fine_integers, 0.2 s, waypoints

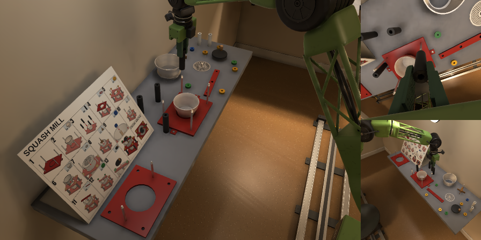R 923 -249 220, 1 0 -100, 2 -100 0, 21. Base. Camera 372 543 855, 40 -57 -72, -81 -58 1
92315,-24879,21990,31386,360,97,2125,0,0,0

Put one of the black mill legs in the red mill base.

92323,-24888,19590,31462,360,-6,0,6,6,0
